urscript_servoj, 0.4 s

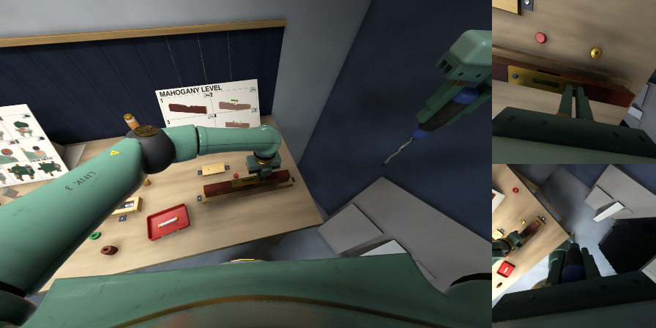R joints 131 77 -101 119 164 -141 -63, 333 -372 432, 0 -2 -100, -30 -95 2, 29. L joints 75 -8 -103 62 104 -86 109, 433 -84 81, 0 0 -100, 17 -98 0, 8. Torso joints 440. Base. Head -4 54. Camera 108 -4 627, 58 -4 -81, -6 -100 0
servoj([2.2893, 1.3367, -1.7578, 2.0711, 2.8706, -2.4580, -1.1064]) # right
rq_move(187) # right
servoj([1.3139, -0.1383, -1.8027, 1.0816, 1.8090, -1.4990, 1.8972]) # left
rq_move(237) # left
set_torso([0.440])
set_base([0.000, 0.000, 0.0000])
set_head([-0.0631, 0.9497])

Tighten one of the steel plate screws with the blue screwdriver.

servoj([2.2907, 1.3382, -1.7582, 2.0692, 2.8726, -2.4608, -1.1071]) # right
rq_move(255) # right
servoj([1.2781, -0.1319, -1.7404, 1.0816, 1.7669, -1.5451, 0.9752]) # left
rq_move(255) # left
set_base([0.000, 0.000, -0.0003])
set_head([-0.0644, 0.9492])
